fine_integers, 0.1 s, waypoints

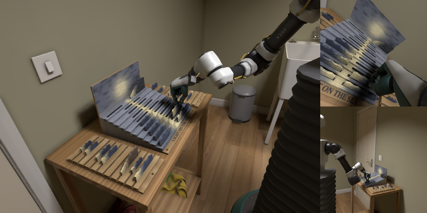R 352 -470 929, -1 -10 -99, 44 -90 9, 0, tips 15 39 124, 16 54 126, 6 45 64, -10 43 57, -22 41 52. Base. Camera 800 117 1354, -44 -73 -52, -84 54 -6
35220,-47001,92914,29651,6795,-510,0,1510,3883,12385,1622,5439,12553,629,4474,6409,-1009,4274,5699,-2168,4091,5217,0,0,0

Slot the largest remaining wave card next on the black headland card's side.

35447,-47080,92891,29467,6630,-908,0,1594,4551,12179,1732,4774,12274,624,4420,6418,-1019,4300,5681,-2124,4077,5277,17,-3,1
